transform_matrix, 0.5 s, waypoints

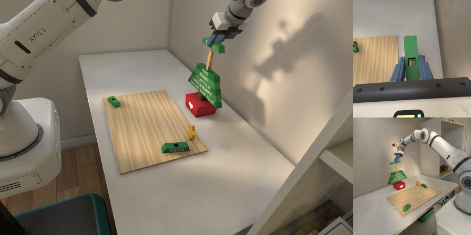R 743 59 307, 0 58 -82, 100 -1 -1, 25. Base. Camera 276 -553 529, 39 69 -61, 90 -43 9
matrix: 0.009 1.000 -0.002 0.743 0.818 -0.006 0.576 0.059 0.575 -0.006 -0.818 0.307; gripper: 0.025
base: 0.000 0.000 0.000

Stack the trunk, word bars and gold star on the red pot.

matrix: 0.008 1.000 0.000 0.743 0.817 -0.007 0.576 0.059 0.576 -0.004 -0.817 0.271; gripper: 0.001
